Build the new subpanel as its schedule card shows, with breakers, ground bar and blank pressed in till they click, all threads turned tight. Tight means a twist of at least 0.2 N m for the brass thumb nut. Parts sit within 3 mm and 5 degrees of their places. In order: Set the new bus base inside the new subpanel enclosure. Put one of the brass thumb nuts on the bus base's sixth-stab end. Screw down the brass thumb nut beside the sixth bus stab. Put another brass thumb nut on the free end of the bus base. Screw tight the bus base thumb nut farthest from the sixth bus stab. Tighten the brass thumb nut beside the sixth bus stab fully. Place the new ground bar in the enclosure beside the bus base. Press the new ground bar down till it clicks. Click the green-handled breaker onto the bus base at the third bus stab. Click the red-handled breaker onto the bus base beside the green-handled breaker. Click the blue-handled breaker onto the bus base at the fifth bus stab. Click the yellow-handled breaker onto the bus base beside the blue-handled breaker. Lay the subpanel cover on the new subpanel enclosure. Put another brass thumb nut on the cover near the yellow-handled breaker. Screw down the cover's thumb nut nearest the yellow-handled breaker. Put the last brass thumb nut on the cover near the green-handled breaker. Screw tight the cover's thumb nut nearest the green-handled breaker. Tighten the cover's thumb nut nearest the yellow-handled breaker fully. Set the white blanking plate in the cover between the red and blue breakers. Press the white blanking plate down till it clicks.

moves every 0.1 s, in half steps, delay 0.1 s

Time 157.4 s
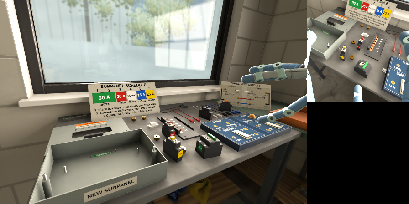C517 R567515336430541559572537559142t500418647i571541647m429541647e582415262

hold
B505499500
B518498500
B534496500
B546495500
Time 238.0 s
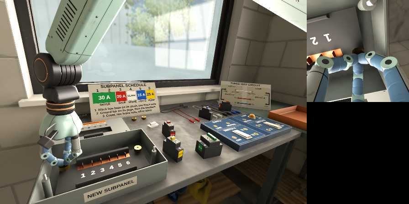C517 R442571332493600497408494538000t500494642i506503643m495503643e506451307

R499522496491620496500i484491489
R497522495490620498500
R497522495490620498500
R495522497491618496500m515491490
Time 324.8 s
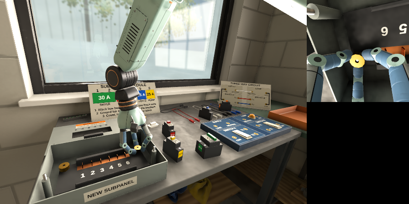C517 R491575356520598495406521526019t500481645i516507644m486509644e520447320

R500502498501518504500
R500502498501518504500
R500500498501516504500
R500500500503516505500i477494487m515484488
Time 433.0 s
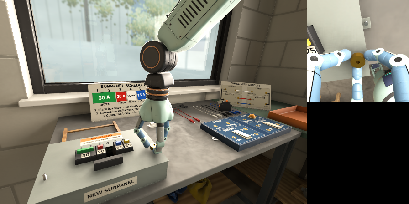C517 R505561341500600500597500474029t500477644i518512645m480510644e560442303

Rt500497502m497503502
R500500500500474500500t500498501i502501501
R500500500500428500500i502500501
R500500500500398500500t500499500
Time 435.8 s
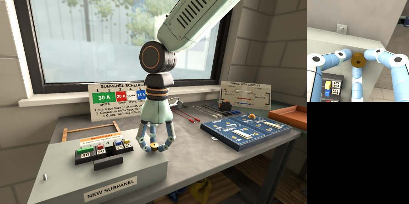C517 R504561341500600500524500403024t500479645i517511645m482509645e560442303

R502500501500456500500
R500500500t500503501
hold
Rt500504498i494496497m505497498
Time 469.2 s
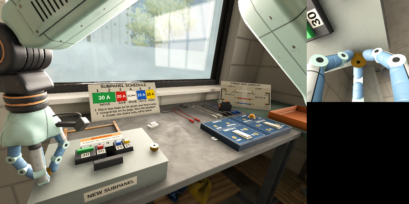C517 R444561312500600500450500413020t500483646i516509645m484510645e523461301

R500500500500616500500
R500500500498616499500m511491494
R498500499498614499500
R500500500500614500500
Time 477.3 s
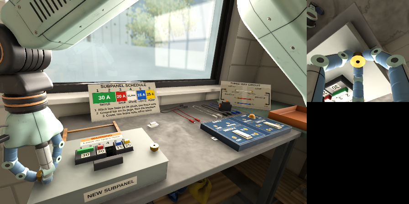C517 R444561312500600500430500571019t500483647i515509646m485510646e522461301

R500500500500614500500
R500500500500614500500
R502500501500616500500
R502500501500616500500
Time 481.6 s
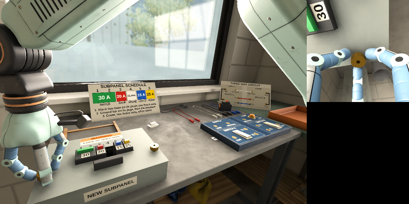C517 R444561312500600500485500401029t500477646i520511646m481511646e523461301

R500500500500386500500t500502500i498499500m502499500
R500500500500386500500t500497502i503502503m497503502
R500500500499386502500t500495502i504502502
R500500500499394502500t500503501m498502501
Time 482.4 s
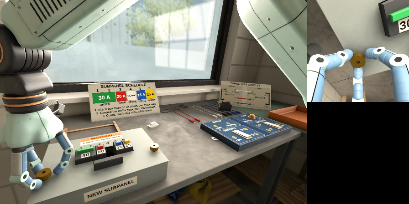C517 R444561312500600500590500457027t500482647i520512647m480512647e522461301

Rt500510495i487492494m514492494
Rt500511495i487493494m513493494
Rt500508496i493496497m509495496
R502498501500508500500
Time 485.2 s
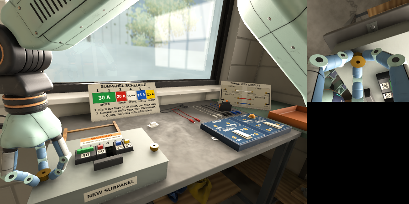C517 R444561312500600500549500587020t500483646i516508645m484508645e523461301

R501500503500616500500
R502498501500606500500
R502498501500568500500
hold
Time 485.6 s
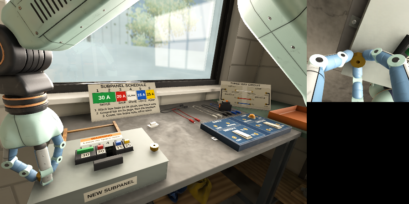C517 R444562312499600500597501525020t500483646i516508645m484508645e523461301

R502498501500504500500
Rt500512495i488493494
hold
Rt500509496i491495495m509494495
Rt500503499i497498499m503498499
Rt500499500i501501500m499501500
Rt500497499i503502500m497502500
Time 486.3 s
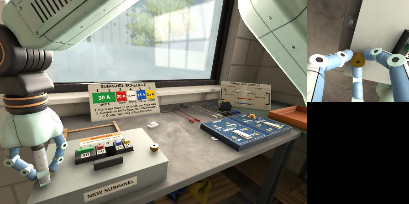C517 R444561312499600500598501521021t500481647i516508645m483509646e523461301

R500500500t500496499i504503500m496502500
Rt500493500i506504501m495504501
Ri504503501
Ri503502501
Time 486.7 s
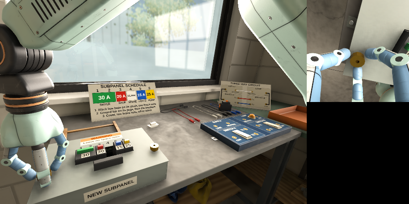C517 R444561312499600500598501521033t500475646i521511646m478512646e523461301

R500500500500492500500t500499500
R500500500500452500500i501501501
R500500500500410500500
R500500500500388500500
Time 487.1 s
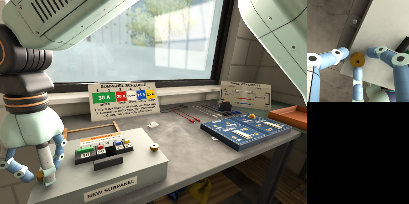C517 R444561312499600500590500544037t500473646i523513647m477513647e523461301

R500500500500386500500
R500500500500384500500
R500500500500384500500
R500500500500384500500
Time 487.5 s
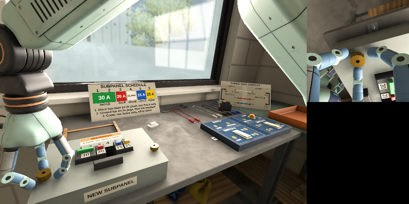C517 R444561312500600500525500597037t500473646i523513647m477513647e523461301

R500500500500384500500
R500500500500386500500
R500500500500386500500
R500500500500386500500
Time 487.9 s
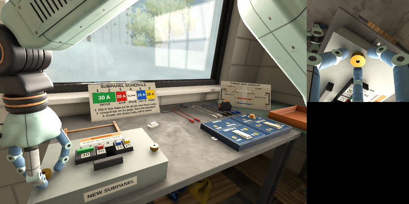C517 R444561312500600500443500582037t500473646i523513647m477513647e523461301

R500500500500384500500
R500500500500384500500
R500500500500386500500
R500500500500384500500
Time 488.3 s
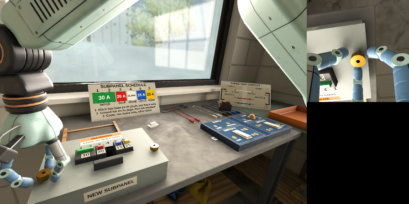C517 R444561312500600500400500509037t500473646i523513647m477513647e523461301

R500500500500386500500
R500500500500386500500
R500500500500386500500t500504500i497498500m503498500
R500500500500384500500t500503499i495497498m505497498
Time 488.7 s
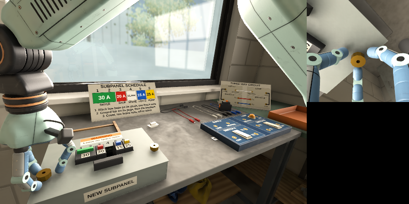C517 R444561312500600500428500430037t500473646i523513647m477513647e523461301

R500500500500386500500t500503500i497499500m503499500
R500500500500384500500t500503499i494497498m505497498
R500500500500386500500t500501501i500500501m499500501
R500500500500386500500t500503499i495497498m505497498
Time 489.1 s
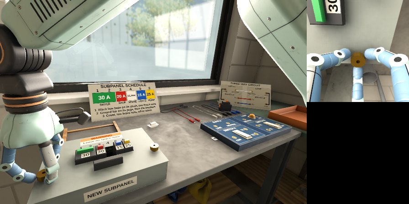C517 R444561312500600500507500400027t500478646i518510646m482510645e522461301

R500502500500386500500t500499501i502501501m498501501
R500500500500384500500
R500500500499394502500t500503501i502501501
R500500500499434502500
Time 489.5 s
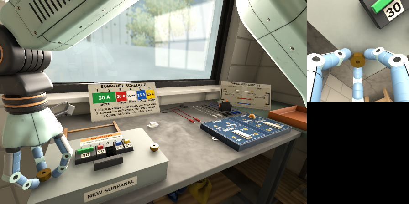C517 R444561312500600500580500440028t500477647i519511646m481511646e522462301

R500500500500478500500t500505500
Rt500505500
R500500500500500500500t500503499i497498499m503499499
Rt500506496i491495496m509495496
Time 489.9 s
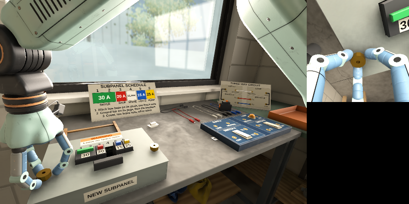C517 R444561312500600500590500456025t500482647i519511647m480511646e522461301

Rt500510494i486492493m514492493
Rt500512494i486492493m514492493
R502498501500508500500
R502498501500548500500
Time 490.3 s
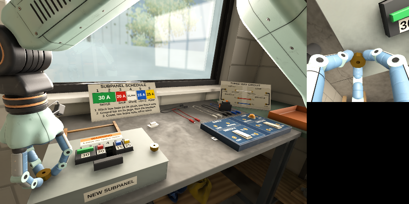C517 R444562312500600500590500456020t500483646i515509645m483509645e522461301

R500498500500590500500
R500498500500612500500
R500498500500614500500
R500498500501614498500
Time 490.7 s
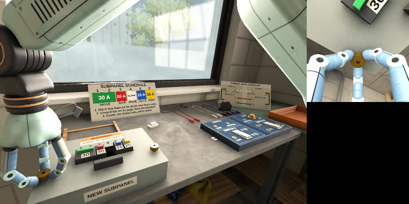C517 R444562312500600500543500410020t500483646i516509645m484510645e523461301

R500500500501616498500
R500500500500616500500
R500498500500614500500m511491494
R500498500500614500500
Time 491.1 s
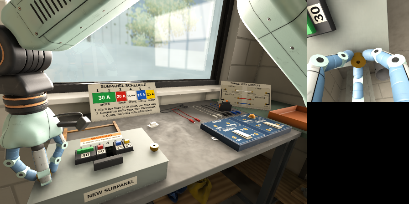C517 R444562312500600500459500409020t500483646i516509645m484510645e522461301

R500500500500614500500
R500498500500616500500
R500498500500616500500
R500500500500614500500
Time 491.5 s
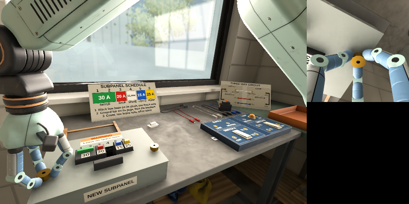C517 R444562312500600500404500472020t500483646i516509645m484509645e522461301

R500500500500616500500
R499498502500614500500
R499498502500608500500
R499500502500568500500
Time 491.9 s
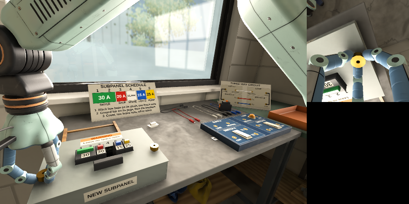C517 R444562312500600500416500554020t500483646i516508645m484509645e522461301

R499500502500524500500
hold
hold
R500498500500512500500t500514493i484491491m513489492
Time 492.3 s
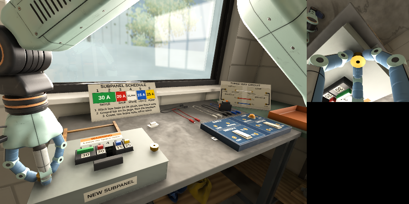C517 R444562312500600500428500570020t500483646i516508645m484509645e522461301

R500498500500524500500t500519490i478488486m519486487
R499498502500530500500t500520489i477487485m520486486
R499498502500530500500
R500498500500530500500m520487487
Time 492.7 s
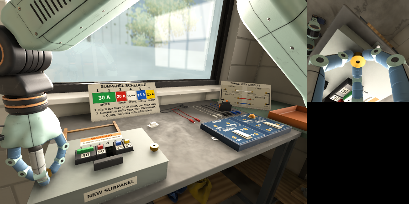C517 R444562312500600500442500582019t500483646i516508645m484508645e522461301

R500498500500530500500
R499498502500530500500
R499498502500530500500
R500498500500530500500
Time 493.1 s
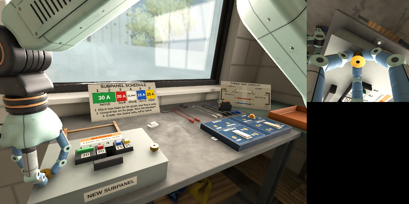C517 R444562312500600500462500593019t500483646i516507645m484508645e522462301

R500498500500532500500
R499498502502532501500
R499498502502528501500
R499498502500516500500
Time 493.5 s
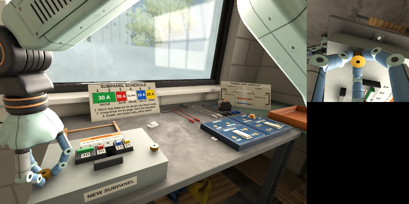C517 R444562312500600500485500599019t500483646i516507645m485508645e522461301

hold
R499498502500502500500
hold
Ri476490485m518486488
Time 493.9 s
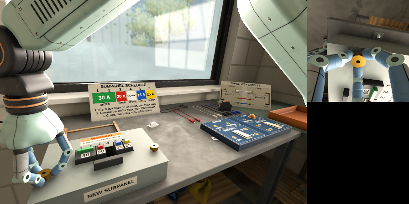C517 R444562312500600500490500599019t500483646i517507645m485508644e522461301

hold
hold
R499498502500510500500
R499498502500522500500
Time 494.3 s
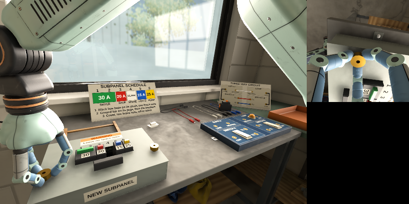C517 R444562312500600500491500600019t500483646i516507645m485508645e522461301

R499498502500528500500
R499498502500528500500
R499498502500526500500m518485488
R499498502502526501500
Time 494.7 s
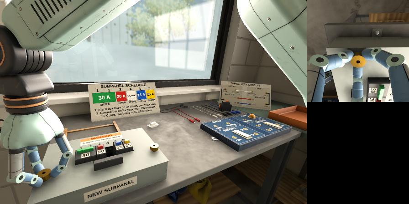C517 R444562312500600500511500599018t500483646i516507645m485508645e522461301

R499498502502528501500
R499498502500528500500
R499498502500528500500
R499498502500528500500t501520489i475491484m516485487
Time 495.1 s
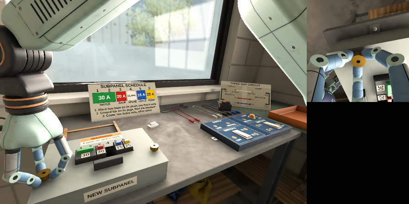C517 R444562311500600500530500595018t500483646i517506645m486508645e523461301

R499498502500528500500
R498498504500526500500
R498498504500516500500t501519489i473492484m515484488
hold
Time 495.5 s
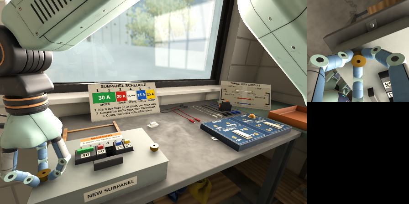C517 R444562311500600500548500588018t500483646i518505645m486508644e523461301

hold
R498498504500512500500
R498498504500522500500
R498498504502526501500t501520489i473494484m514484489
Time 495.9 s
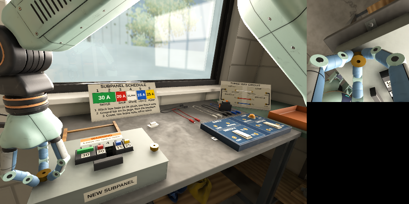C517 R444562311500600500553500585018t500483646i518505645m486507644e522461301

R498498504502526501500
R498498504500526500500t501520489i472494484
R498498504500526500500
R501498503500526500500t501520489i473496485m516483488
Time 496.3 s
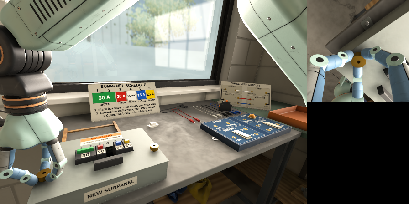C517 R444562312500600500568500574018t500483646i516504644m484508645e522461301

R502498501500524500500t501520489i475497486m517481486
Rt501519489
R504498502500506500500t501519489i474499486m516479486
Rt501519490
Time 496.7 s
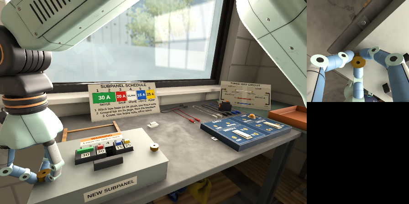C517 R444562312500600500576500565018t500484645i516503644m485510645e522462301

Rt501519490i473500486m516478486
Rt501519490
Rt501519490i473501486
Rt501519490m515477486
R502498501501512498500t501519490i472502486
R502498501501526498500t501519490
R504498502500532500500t501519489m515476485
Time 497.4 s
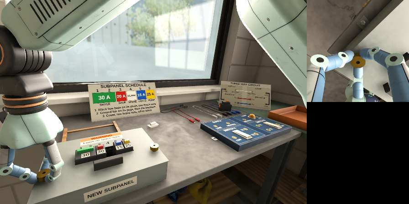C517 R444562312500600500579500562018t500484646i516503644m484510645e522462301

R504498502502532501500t501519489i472503485
R503498499502532501500t502519490i472504486m515475485
R503498499500530500500t502519490
R503498499500520500500t502519490i471505486m515474485
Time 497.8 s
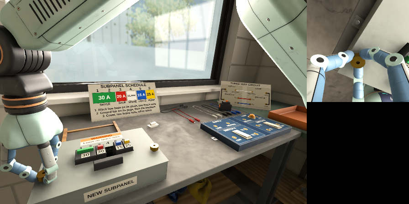C517 R444562312500600500591500542018t500484645i516503644m484510645e522461301

Rt502519489
Rt502519489i471506485m515473484
Rt502519489
Rt502518490
Rt502518490
R503498499500500500500t501514493i477502489m515481488
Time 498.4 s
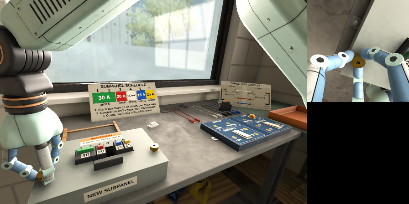C517 R444562312500600500594500535018t500484645i515503644m484510645e522461301

R503498499500484500500t500505498i493500497m505494497
R503498499500468500500t500499500i501501500m499500500
R503500499500476500500t500497500i502502500m497501500
Rt500496500i503503500m496502500
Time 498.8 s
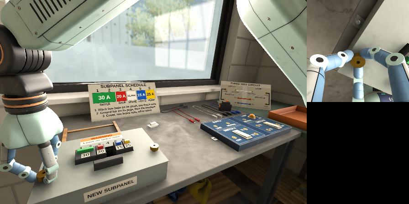C517 R444561312500600500587500549021t500482646i518504645m483511646e522461301

R502500501t500489500i507508501m491505501
Rt500490500i508510501m494503501
Ri505507502
Rt500498500
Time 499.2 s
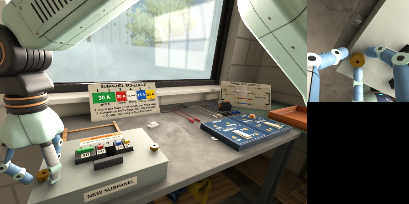C517 R444561312500600500587500550039t500472646i524512646m476514646e523461301

hold
R500496500i500501500m499500500
R500480500
R500464500
R501456498
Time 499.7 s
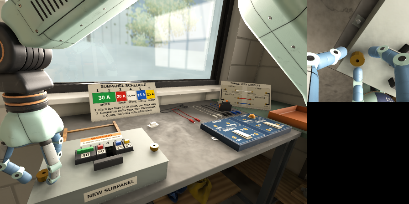C517 R444560312500600500587500550042t500471646i525514647m475514646e523461301

R500456500
R500472500
hold
hold
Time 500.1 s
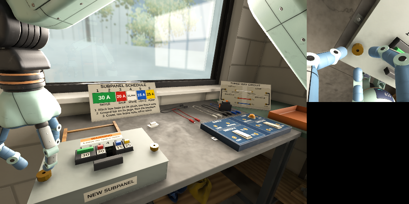C517 R444551312499600500587500550042t500471646i525515647m475514646e526459300

hold
R528500515507476510500t500502500i497498499m503499499
R559500529513450521500t500508498i488493496m511494496
R579498533517436525500t500503500i495497499m504498499
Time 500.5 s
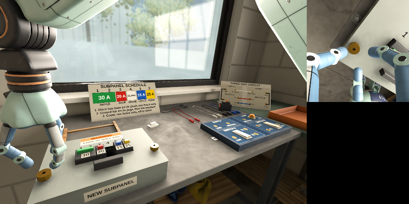C517 R448552314495600503580503560039t500472646i524514646m476514646e529456300

R584500538523430523500t500510497i487493495m512493495
R587500541526428520500t500497501i505503502m495503502
R591500541527426514500
R593500542523424502500t500494502
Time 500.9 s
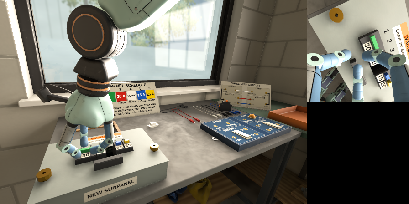C517 R466551322474596511538500593026t500477645i517510644m482510644e551444299

R590500544522426490500
R587502545516426479500m499501501
R586500543510426472500
R582500543504426467500
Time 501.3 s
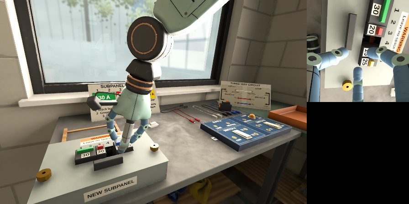C517 R486551332476597510482486597037t500473646i523513646m477514646e565440297

R576500541498430464500
R565500536495438467500
R551500527494452473500
R530500516496472485500
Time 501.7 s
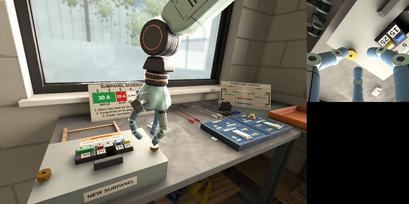C517 R502551340495600502436496577037t500473646i523513646m477514647e566440298

hold
hold
R500500500
R500504500
